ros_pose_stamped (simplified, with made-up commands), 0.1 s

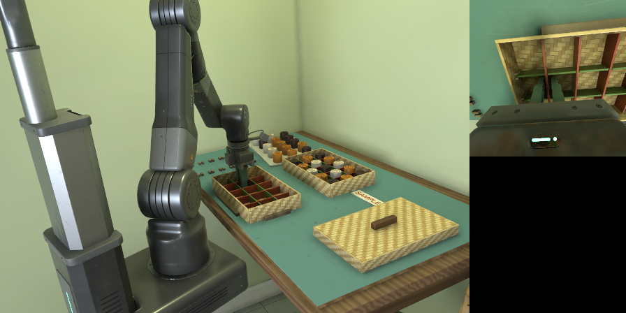R 399 145 27, 0 0 -100, -28 -96 0, 14. Base. Camera -353 -773 554, 59 74 -34, 75 -65 -10
pose: {position: {x: 0.3994, y: 0.1447, z: 0.0265}, orientation: {x: -0.990, y: 0.144, z: 0.001, w: 0.000}}
gripper: {position: 0.0141}
base: {forward: 0.0000, left: 0.0000, turn_left: 0.000}

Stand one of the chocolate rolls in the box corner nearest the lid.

pose: {position: {x: 0.3993, y: 0.1451, z: 0.0301}, orientation: {x: -0.989, y: 0.145, z: 0.001, w: 0.000}}
base: {forward: -0.0001, left: 0.0000, turn_left: 0.000}
